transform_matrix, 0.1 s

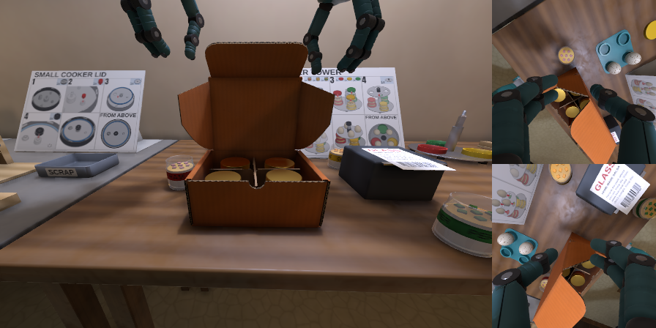R 549 -135 231, 4 1 -100, -85 -52 -4, 42, tips 0 -30 145, 12 29 146, -12 29 146. L 533 128 253, 10 0 -100, 85 -51 8, 42, tips 0 30 145, 12 -29 146, -12 -29 147. Base. Head 2 21. Camera 200 3 177, 93 3 -36, 3 -100 0
right matrix: 0.522 -0.852 0.038 0.549 -0.853 -0.522 0.009 -0.135 0.012 -0.037 -0.999 0.231; gripper: 0.042; thumb: 0.000 -0.030 0.145; index: 0.012 0.029 0.146; middle: -0.012 0.029 0.146
left matrix: 0.510 0.855 0.095 0.533 0.859 -0.512 -0.003 0.128 0.046 0.083 -0.995 0.253; gripper: 0.042; thumb: 0.000 0.030 0.145; index: 0.012 -0.029 0.146; middle: -0.012 -0.029 0.147
base: 0.000 0.000 0.000
head: 0.027 0.366

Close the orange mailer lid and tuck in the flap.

right matrix: 0.521 -0.853 0.025 0.553 -0.853 -0.521 0.009 -0.130 0.006 -0.026 -1.000 0.198; thumb: 0.000 -0.031 0.145
left matrix: 0.506 0.860 0.056 0.541 0.862 -0.507 -0.004 0.124 0.025 0.050 -0.998 0.213; gripper: 0.043; index: 0.012 -0.028 0.146
